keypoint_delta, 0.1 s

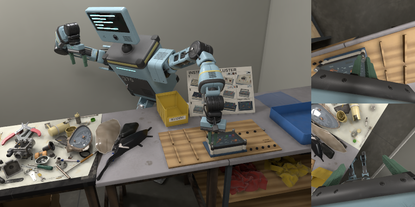R -505 417 1420, 0 100 0, -81 0 59, 110. L 225 697 919, 0 100 1, -93 0 36, 13. Base. Camera 792, -3 46 89, 100 7 0

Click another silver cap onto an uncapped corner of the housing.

R500500500 L500506498513500498489500507
